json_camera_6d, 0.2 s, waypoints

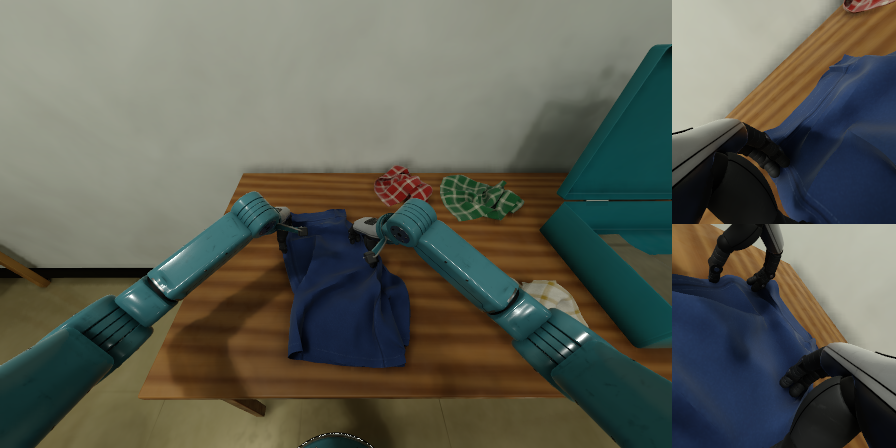R 72 72 629, 0 69 72, -48 -63 61, 75, tips 16 2 125, 21 92 125, 4 92 125. L -140 40 664, 0 68 73, 4 73 -68, 62, tips 15 -8 124, 21 -86 125, 4 -85 125. Base. Head 0 46. Camera 520, 0 -70 -72
{"right": {"position": [0.072, 0.072, 0.629], "rotation": [-0.879, 0.342, -0.333, -0.478, -0.634, 0.608], "gripper": 0.075, "thumb": [0.016, 0.002, 0.125], "index": [0.021, 0.092, 0.125], "middle": [0.004, 0.092, 0.125]}, "left": {"position": [-0.140, 0.040, 0.664], "rotation": [0.999, -0.030, 0.024, 0.038, 0.729, -0.684], "gripper": 0.062, "thumb": [0.015, -0.008, 0.124], "index": [0.021, -0.086, 0.125], "middle": [0.004, -0.085, 0.125]}, "base": [0.000, 0.000, 0.000], "head": [0.000, 0.800]}

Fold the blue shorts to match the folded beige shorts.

{"right": {"position": [0.085, 0.072, 0.631], "rotation": [-0.880, 0.341, -0.331, -0.475, -0.631, 0.613], "gripper": 0.075, "thumb": [0.015, 0.001, 0.124], "index": [0.021, 0.091, 0.125], "middle": [0.004, 0.091, 0.126]}, "left": {"position": [-0.141, 0.046, 0.668], "rotation": [0.999, -0.027, 0.028, 0.039, 0.715, -0.698], "gripper": 0.059, "thumb": [0.015, -0.009, 0.124], "index": [0.021, -0.084, 0.126], "middle": [0.004, -0.084, 0.125]}, "base": [0.000, 0.000, 0.000], "head": [0.000, 0.800]}
